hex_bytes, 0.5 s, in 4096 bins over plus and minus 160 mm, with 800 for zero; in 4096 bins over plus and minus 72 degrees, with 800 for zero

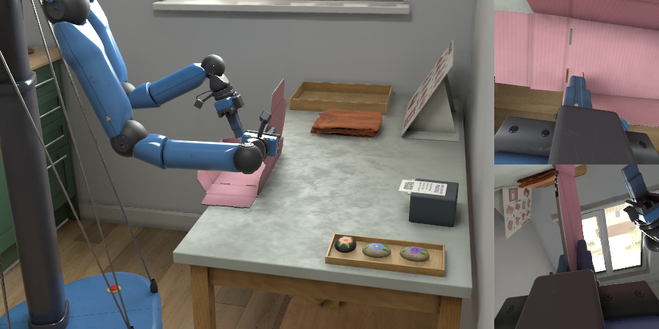R 47 607 1789, 27 3 96, -96 -8 28, 7. L -42 678 2003, 34 94 -10, -29 0 -96, 0. Base. Camera 1530, -1 37 93, 100 3 0

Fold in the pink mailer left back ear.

800800800800800800FEAA765D980368E8D59C4FFF800800800
